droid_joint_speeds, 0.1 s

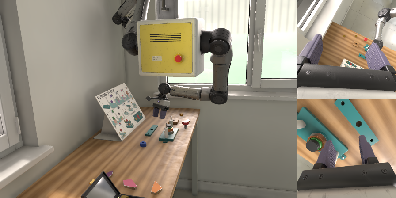R joints 35 0 -94 104 -130 87 -52, 161 145 104, -28 15 -95, 45 89 1, 51. L joints 150 -5 125 113 -111 -100 37, 419 361 615, 33 -75 -57, -91 -40 0, 94. Torso joints 534. Base. Camera -1312 -434 620, 89 39 -25, 39 -92 -4

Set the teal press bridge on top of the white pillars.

[0.25, -0.62, -0.70, -0.60, -0.28, 0.06, -0.78, 0.41, 0.00, 0.00, 0.00, 0.01, 0.00, 0.00, 0.00, 0.00, 0.000, 0.000, 0.000, 0.00]
